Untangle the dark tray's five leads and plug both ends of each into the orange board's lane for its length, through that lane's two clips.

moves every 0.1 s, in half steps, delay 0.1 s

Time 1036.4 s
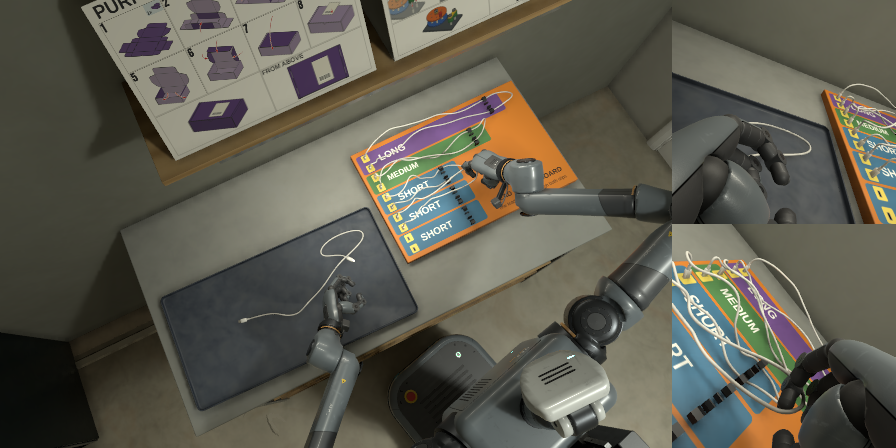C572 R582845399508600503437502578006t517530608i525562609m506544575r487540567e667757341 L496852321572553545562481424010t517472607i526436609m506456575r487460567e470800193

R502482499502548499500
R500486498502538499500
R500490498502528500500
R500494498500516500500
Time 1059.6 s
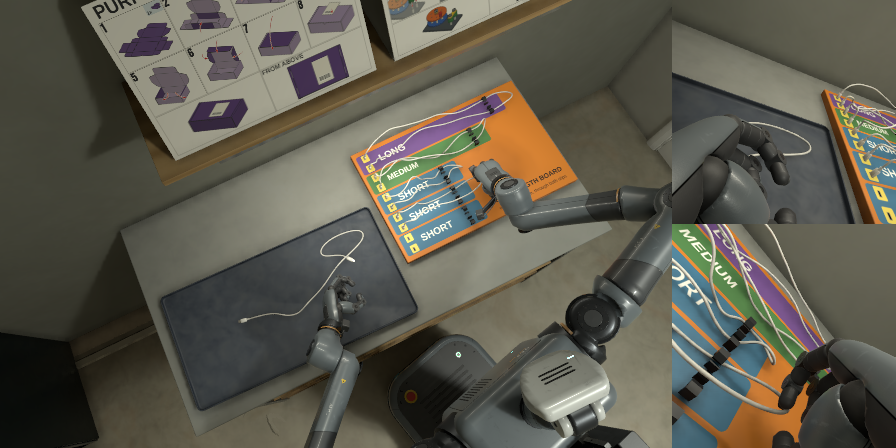C572 R587854397519598509458500591008t517529607i526564609m506544575r487540567e663760346 L496852321572553545562481424010t517472607i526436609m506456575r487460567e470801193

hold
R500498502i500499500
hold
R500502500
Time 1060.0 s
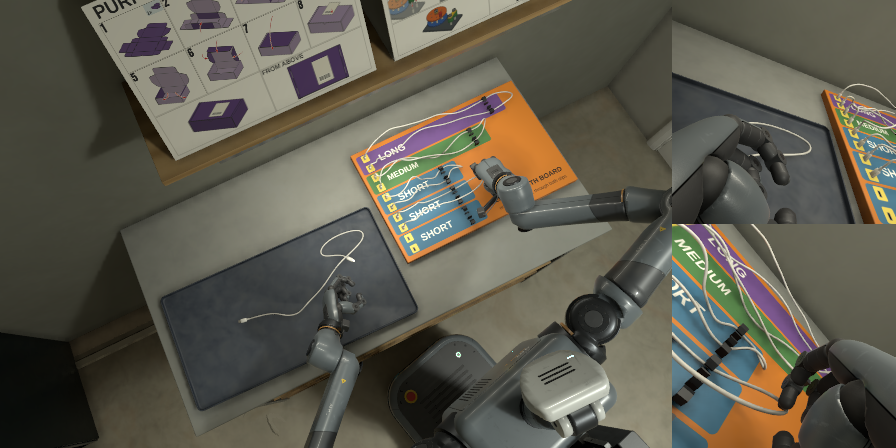C572 R587850397519598509458500591008t517529607i526564609m506544575r487540567e664759345 L496852321572553545562481424010t517472607i526436609m506456575r487460567e470801193

R499512504i500499500
R498522508
R498528510
R498528510
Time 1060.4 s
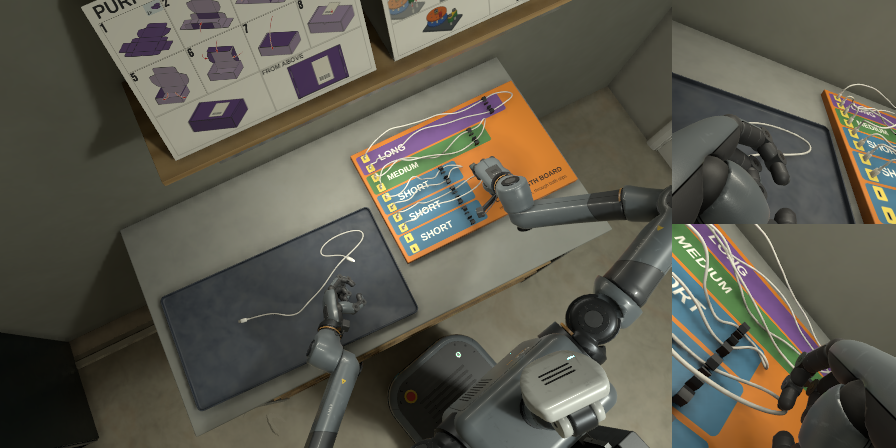C572 R587853398519598509458500591008t517529607i525563609m506544575r487540567e663760346 L496852321572553545562481424010t517472607i526436609m506456575r487460567e470801193

R496526509i500501500
R498524508
R499514504
hold
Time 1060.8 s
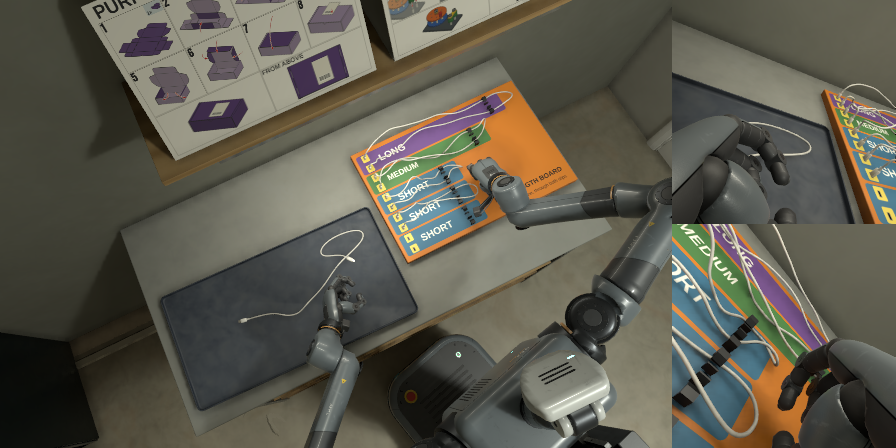C572 R587858400519598509458500591008t517529607i525563609m506544575r487540567e660762349 L496852321572553545562481424010t517472607i526436609m506456575r487460567e470801193

hold
hold
hold
R495494495498510510500
R492484490495522519500t501502499i500497499m500500499r500500499
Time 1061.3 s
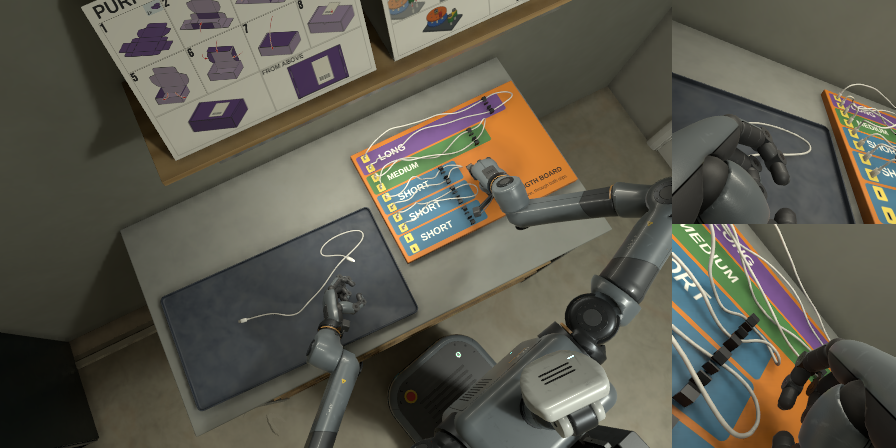C572 R587859401519598509458500591008t517529607i525564609m506544575r487540567e660762349 L496852321572553545562481424010t517472607i526436609m506456575r487460567e470801193

R490478483492532527500t500501500i500499500m500499500r500501500
R488476481490538533500t500502499i500498499m500500499
R487482478492538533500t500500501i500500501m500500501r500500501
R490494481493532529500t500501500i500498500m500501500r500499500
